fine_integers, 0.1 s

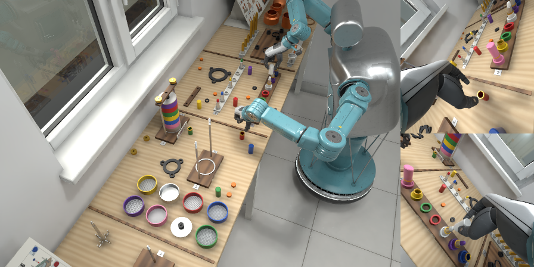R 474 -24 150, 0 0 -100, 100 0 0, 8, tips 15 30 124, 15 61 125, 7 45 63. L 581 317 92, 0 0 -100, -64 77 0, 24, tips 15 -20 124, 15 -74 125, 6 -43 74. Base. Camera 541 1281 1177, 15 -63 -76, -98 -17 -5
47365,-2417,15026,-22250,-22149,56,817,1548,2985,12385,1545,6121,12490,680,4484,6286,58065,31690,9190,10706,-29516,66,2401,1457,-1980,12417,1502,-7431,12510,609,-4331,7366,0,0,0

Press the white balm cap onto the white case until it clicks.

47348,-2417,14951,-22237,-22119,74,0,1650,4377,11996,1746,4746,12004,677,4492,6286,58054,31662,9176,10718,-29529,33,2416,1468,-1969,12419,1501,-7417,12489,607,-4353,7337,1,5,0
